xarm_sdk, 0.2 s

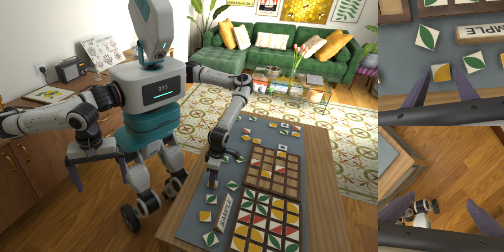R 350 -390 240, 0 0 -100, -42 -91 0, 128. L 459 39 35, 0 0 -100, 52 -86 0, 55. Base. Camera 905 -510 818, -62 55 -57, 65 76 2
right.set_servo_cartesian([350.2, -390.2, 240.5, -179.8, 0.0, -25.0])
right.set_gripper_position(850)
left.set_servo_cartesian([459.5, 38.9, 34.7, 180.0, 0.3, 31.1])
left.set_gripper_position(367)
base.move(0.0, 0.0, 0.0)

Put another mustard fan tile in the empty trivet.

right.set_servo_cartesian([350.1, -390.2, 240.5, -179.8, 0.0, -25.0])
left.set_servo_cartesian([459.4, 39.0, 27.7, 179.8, 0.2, 31.1])
left.set_gripper_position(274)
base.move(-0.2, -0.1, 0.0)
